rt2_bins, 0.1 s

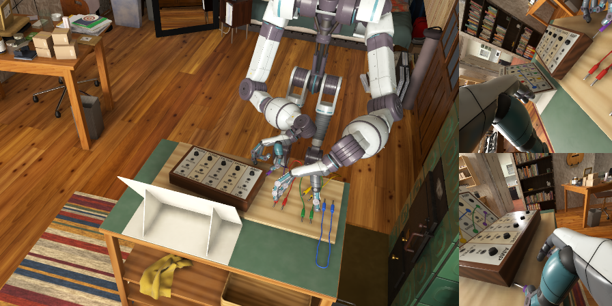R 632 -56 838, 67 -2 -74, -5 -100 -1, 36, tips 23 19 145, 23 97 144, 9 54 93. L 931 153 1005, 50 1 -86, -2 100 0, 119, tips 21 14 152, 30 -130 154, 6 -130 154. Base. Camera 1919 258 2044, -71 -26 -66, -38 92 4

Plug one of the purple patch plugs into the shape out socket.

0 127 130 128 128 128 128 199 128 130 128 129 125 128 128 128 128 128 128 128 128 128 128 0 128 128 128 128 128 128 128 128 128 128 128 128
